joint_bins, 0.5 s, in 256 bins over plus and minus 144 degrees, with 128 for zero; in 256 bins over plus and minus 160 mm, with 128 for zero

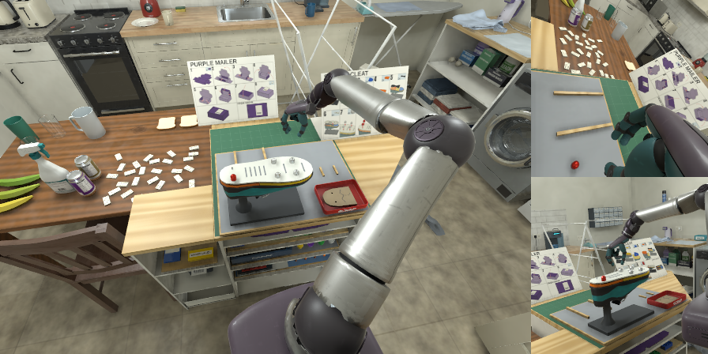R joints 57 57 59 68 -18 54 -54, 641 -186 220, -1 -1 -100, 78 62 -1, 31, tips 15 24 124, 24 69 126, 6 70 125, -10 40 66, -22 39 59. Torso joints 767. Base. Camera 17 126 770, 62 -20 -76, -31 -95 0

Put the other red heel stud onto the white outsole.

123 142 127 119 125 135 108 81 128 128 128 128 128 128 128 128 128 128 128 128 128 128 128 128 128 128 128
